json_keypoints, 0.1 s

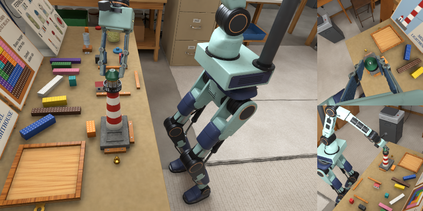R 531 134 260, 22 48 -85, 91 -41 1, 44. Camera 643 755 644, -32 -70 -64, -94 34 9
{"arm": {"points": [504.7, 76.6, 361.8, 502.3, 147.1, 259.7, 560.3, 121.1, 260.1]}}

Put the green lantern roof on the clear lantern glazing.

{"arm": {"points": [504.7, 76.9, 356.6, 506.5, 145.6, 254.5, 556.2, 123.2, 254.9]}}
